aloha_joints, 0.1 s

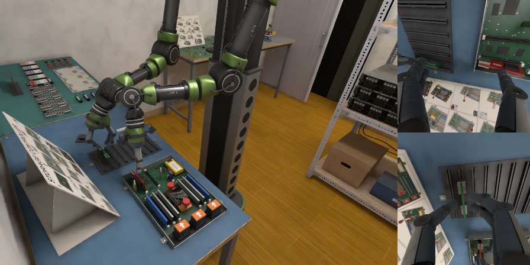R joints -15 6 80 -18 -49 -152, 553 -123 73, 0 -1 -100, -99 10 0, 22, tips 0 -20 146, 12 19 147, -12 19 147. L joints -25 11 78 -26 -91 -69, 523 35 95, 11 -27 -96, 13 96 -25, 126, tips 0 75 145, 12 -74 147, -12 -74 146. Torso joints 827. Base. Camera 872 681 702, -62 -55 -57, -70 71 7
[-0.444, 0.194, 1.366, -0.462, -1.584, -1.199, 1.00, 0.000, 0.075, 0.145, 0.012, -0.074, 0.147, -0.012, -0.074, 0.146, -0.261, 0.101, 1.396, -0.315, -0.855, -2.652, 0.17, 0.000, -0.020, 0.146, 0.012, 0.019, 0.147, -0.012, 0.019, 0.147, 0.827, 0.000, 0.000, 0.000]

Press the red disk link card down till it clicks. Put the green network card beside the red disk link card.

[-0.443, 0.193, 1.367, -0.460, -1.583, -1.200, 1.00, 0.000, 0.074, 0.146, 0.012, -0.074, 0.146, -0.012, -0.074, 0.146, -0.261, 0.101, 1.395, -0.314, -0.855, -2.653, 0.17, 0.000, -0.019, 0.146, 0.012, 0.019, 0.147, -0.012, 0.019, 0.147, 0.827, 0.000, 0.000, 0.000]
